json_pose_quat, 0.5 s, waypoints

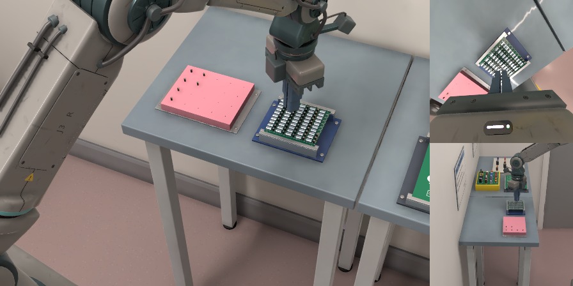R 629 -134 877, -1 0 -100, -51 -86 0, 3. Camera -48 -481 1651, 52 40 -76, 56 -83 -5
{"arm": {"position": [0.629, -0.134, 0.877], "rotation": [0.000, 0.965, -0.263, -0.003], "gripper": 0.003}}

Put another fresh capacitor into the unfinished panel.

{"arm": {"position": [0.638, -0.187, 0.866], "rotation": [-0.001, 0.998, 0.065, -0.001], "gripper": 0.000}}
